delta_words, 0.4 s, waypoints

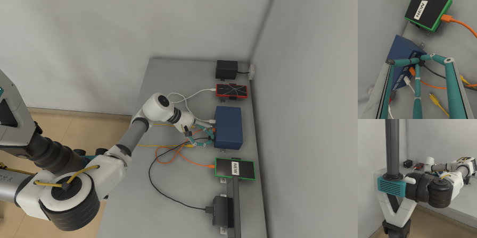R 118 728 364, 73 68 -9, -68 73 8, 10, tips 0 0 197, 14 9 198, -14 10 198. Base. Camera 781, -3 84 53, 100 3 0

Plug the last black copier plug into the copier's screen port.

R left 6 near 1 tipaway 0 open 5t500496500i503501500m497501500 B500500500
